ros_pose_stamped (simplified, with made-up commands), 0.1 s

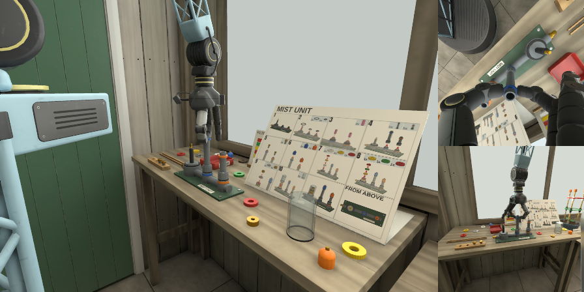R 503 -199 153, 0 1 -100, 99 15 0, 21, tips 0 -25 157, 30 108 170, 0 20 159, -30 94 176. Camera -216 -461 312, 93 28 -23, 28 -96 -1
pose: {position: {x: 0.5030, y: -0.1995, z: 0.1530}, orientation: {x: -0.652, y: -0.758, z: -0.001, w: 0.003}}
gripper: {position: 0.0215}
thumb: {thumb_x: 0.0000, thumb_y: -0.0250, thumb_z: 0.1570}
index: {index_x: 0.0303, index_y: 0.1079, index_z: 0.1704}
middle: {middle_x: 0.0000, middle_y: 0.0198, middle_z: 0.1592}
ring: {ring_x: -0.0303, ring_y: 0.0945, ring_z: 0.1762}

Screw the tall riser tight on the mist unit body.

pose: {position: {x: 0.5033, y: -0.2018, z: 0.1535}, orientation: {x: -0.652, y: -0.758, z: -0.001, w: 0.004}}
gripper: {position: 0.0209}
thumb: {thumb_x: 0.0000, thumb_y: -0.0260, thumb_z: 0.1570}
index: {index_x: 0.0303, index_y: 0.1084, index_z: 0.1697}
middle: {middle_x: 0.0000, middle_y: 0.0195, middle_z: 0.1589}
ring: {ring_x: -0.0303, ring_y: 0.0944, ring_z: 0.1762}
